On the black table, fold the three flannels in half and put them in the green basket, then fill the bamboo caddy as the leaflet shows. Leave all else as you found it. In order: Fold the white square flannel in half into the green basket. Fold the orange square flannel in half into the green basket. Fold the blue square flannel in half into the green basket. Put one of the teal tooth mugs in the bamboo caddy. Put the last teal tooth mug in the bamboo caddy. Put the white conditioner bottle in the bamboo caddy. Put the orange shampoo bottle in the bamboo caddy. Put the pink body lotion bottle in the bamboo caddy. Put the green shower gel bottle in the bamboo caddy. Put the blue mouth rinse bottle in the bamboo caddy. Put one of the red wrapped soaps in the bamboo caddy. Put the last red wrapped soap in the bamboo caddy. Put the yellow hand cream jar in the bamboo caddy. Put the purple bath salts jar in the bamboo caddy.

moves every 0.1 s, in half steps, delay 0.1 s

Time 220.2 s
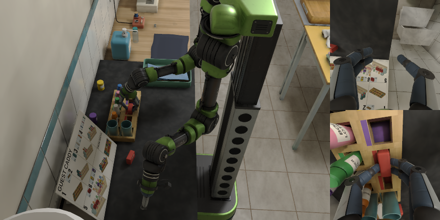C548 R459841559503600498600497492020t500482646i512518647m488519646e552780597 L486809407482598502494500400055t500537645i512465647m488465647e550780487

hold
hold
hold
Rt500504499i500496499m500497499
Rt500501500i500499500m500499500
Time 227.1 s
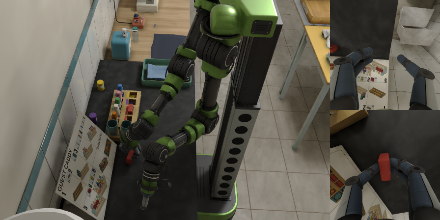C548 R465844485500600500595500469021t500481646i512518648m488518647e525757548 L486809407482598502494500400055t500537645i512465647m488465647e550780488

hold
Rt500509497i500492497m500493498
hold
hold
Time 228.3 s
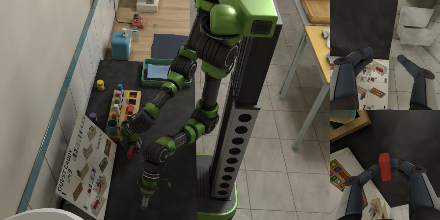C548 R467835489502600496595497470020t500482645i512518647m488519647e530765558 L486809407482598502494500400055t500537645i512465647m488465647e550780488

R531472552500492500500
R534476557500492500500
R536478562502488499500
R538482566502486499500
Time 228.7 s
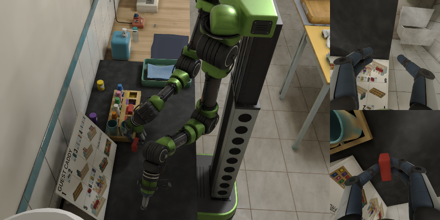C548 R473831498502600496597497475020t500482645i512518647m488519647e536772568 L486809407482598502494500400055t500537645i512465647m488465647e550780488

R534484570500484500500
R528486576498486501500
R519486580498488501500
R512488584498490501500
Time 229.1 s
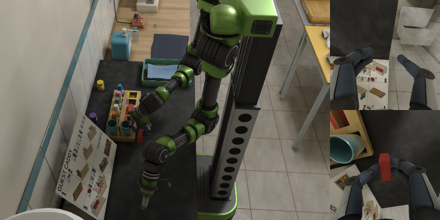C548 R477829511502600496599497483020t500482645i512518647m488519647e544777581 L486809407482598502494500400055t500537645i512465647m488465647e550780487

R504492583500490500500
R500496583501490502500
R494506580504490498500
R486512577505492497500
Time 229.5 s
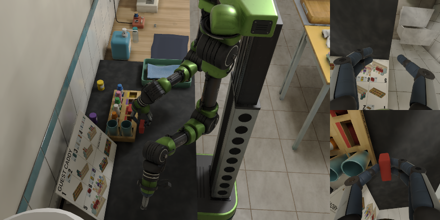C548 R477828525502600496599497489020t500482645i512518647m488519647e549779591 L486809407482598502494500400055t500537645i512465647m488465647e550780487

R477516568504492495500
R469514563t500508497m500492497
R467512558500496500500
R467508553
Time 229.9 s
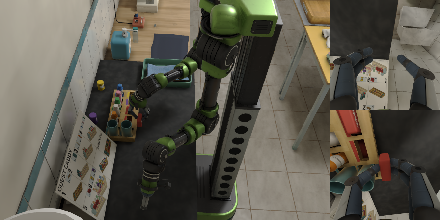C548 R472831536505600498600495493020t500482645i512518647m488518647e551779594 L486809407482598502494500400055t500537645i512465647m488465647e550780487

R465504545499498503500
R463502537498498505500
R464504527
R464506518
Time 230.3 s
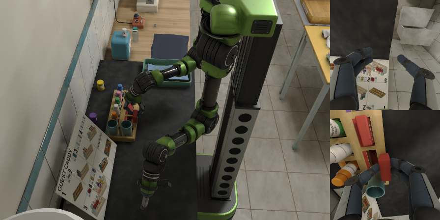C548 R466832542503600497600497494020t500482645i512518647m488518646e551779595 L486809407482598502494500400055t500537645i512465647m488465647e550780487

R467508510
R471510504
R476510501500500500500
R478506500
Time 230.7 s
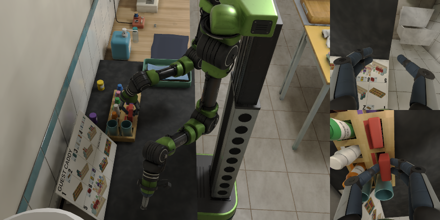C548 R461834544503600497600497494020t500482645i512518647m488518646e548779594 L486809407482598502494500400055t500537645i512465647m488465647e550780487

R487504500
hold
hold
hold
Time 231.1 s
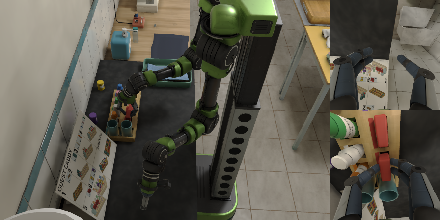C548 R458834543503600497600497494020t500482645i512518647m488518646e546779592 L486809407482598502494500400055t500537645i512465647m488465647e550780487

R501500502
R501502502
R501504502
R503506501
R503506501
R503506501
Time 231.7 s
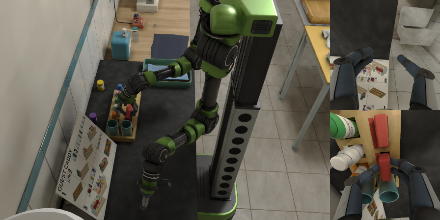C548 R458836543503600497600497494020t500482645i512518647m488518646e546779592 L486809407482598502494500400055t500537645i512465647m488465647e550780487

R503506501
R501508502
R501508502
R501510502
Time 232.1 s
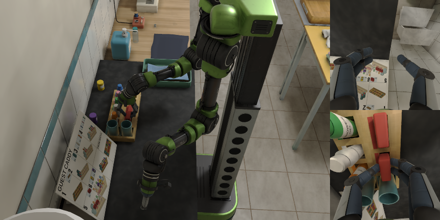C548 R458837543503600497600497494020t500482645i512518647m488518646e546779592 L486809407482598502494500400055t500537645i512465647m488465647e550780487

R503510501
R503512501
R503512501
R502512504
